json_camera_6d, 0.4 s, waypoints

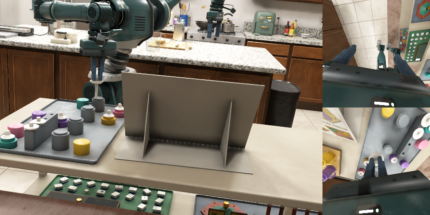R -214 -102 1235, -9 95 29, -89 5 -45, 11. L 272 -377 1935, -8 95 29, -47 22 -86, 110. Base. Camera 494, 8 -95 -29
{"right": {"position": [-0.214, -0.102, 1.235], "rotation": [0.445, 0.300, -0.844, -0.891, 0.051, -0.452], "gripper": 0.011}, "left": {"position": [0.272, -0.377, 1.935], "rotation": [0.880, 0.206, -0.428, -0.468, 0.222, -0.855], "gripper": 0.110}, "base": [0.000, 0.000, 0.000]}

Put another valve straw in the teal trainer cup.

{"right": {"position": [-0.072, -0.117, 1.278], "rotation": [0.445, 0.299, -0.844, -0.891, 0.054, -0.451], "gripper": 0.000}, "left": {"position": [0.272, -0.377, 1.935], "rotation": [0.880, 0.206, -0.428, -0.468, 0.221, -0.855], "gripper": 0.110}, "base": [0.000, 0.000, 0.000]}
